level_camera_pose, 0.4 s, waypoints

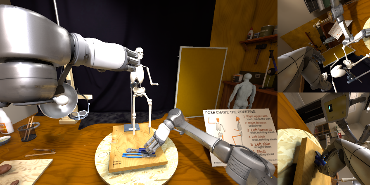R 60 451 505, -63 77 9, -38 -20 -90, 22, tips 16 32 133, 24 70 135, 7 70 135, -11 67 131. L -66 18 394, 3 18 98, -100 1 2, 74, tips 11 -6 134, 25 -95 136, 7 -97 136, -12 -96 132. Base. Head 0 15. Camera 542, 0 26 96, 100 0 0
R515613376437577509462480410022t500500500i500500500m500500500r500500500 L484505349503518598400501502074t500500500i500500500m500500500r500500500 B500500500 E500500

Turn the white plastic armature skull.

R515613377438577512458480412005t500505499i500495499m500498500r500498500 L484505349502518598400501502075
